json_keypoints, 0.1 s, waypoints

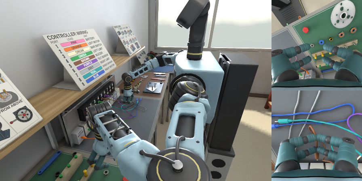R 472 -292 45, -2 0 -100, -3 100 0, 0, tips 19 -5 108, 19 6 108, -19 7 109, -19 -7 109. L 329 329 172, 0 0 -100, 38 92 0, 26, tips 19 21 109, 19 -21 109, -19 -21 109, -19 21 109. Base. Camera 99 666 660, 28 -85 -44, -96 -29 -4
{"right": {"points": [474.4, -292.4, 164.9, 472.6, -302.3, 44.9, 472.0, -282.3, 45.0], "thumb": [18.6, -5.4, 107.8], "index": [18.6, 6.3, 108.2], "middle": [-18.6, 7.0, 108.9], "ring": [-18.6, -6.8, 109.0]}, "left": {"points": [328.8, 329.2, 291.7, 338.1, 350.2, 171.6, 320.3, 307.5, 171.7], "thumb": [18.6, 21.2, 108.7], "index": [18.6, -21.3, 109.2], "middle": [-18.6, -20.9, 109.0], "ring": [-18.6, 21.2, 108.9]}, "base": [0.0, 0.0, 0.000]}

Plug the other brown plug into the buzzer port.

{"right": {"points": [514.0, -289.1, 154.0, 514.7, -299.2, 34.0, 513.1, -279.3, 34.0], "thumb": [18.6, 3.8, 99.8], "index": [18.6, -7.6, 95.9], "middle": [-18.6, -7.6, 96.0], "ring": [-18.6, 8.1, 95.0]}, "left": {"points": [328.2, 329.4, 291.7, 337.5, 350.3, 171.7, 319.6, 307.4, 171.8], "thumb": [18.6, 21.3, 108.5], "index": [18.6, -21.2, 108.6], "middle": [-18.6, -20.5, 109.1], "ring": [-18.6, 20.8, 109.0]}, "base": [0.0, -0.1, 0.000]}
